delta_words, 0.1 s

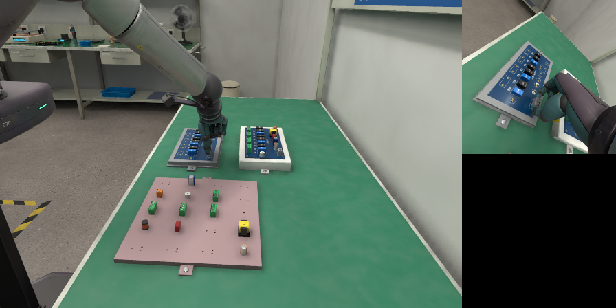R -61 386 814, 0 100 0, 7 0 100, 9, tips 15 30 124, 15 63 125, 7 45 62, -10 42 56, -22 42 51. Base. Camera 422, 1 45 89, 100 -2 0

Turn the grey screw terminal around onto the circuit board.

R down 2 tipaway 0 close 9t501511497i502490497m500500500r500500500l500500500 B500500500
